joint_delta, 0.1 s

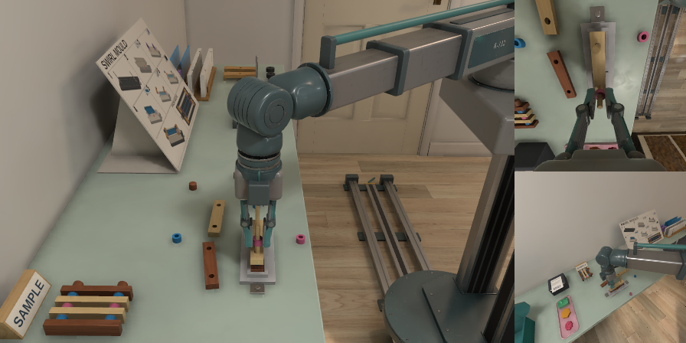R joints -39 90 156 148 0 -89 -51, 645 481 78, 0 0 -100, -100 0 0, 16. Torso joints 680. Camera 649 1088 554, 0 -86 -50, -100 0 1

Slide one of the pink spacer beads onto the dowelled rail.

R500486500500500514500484
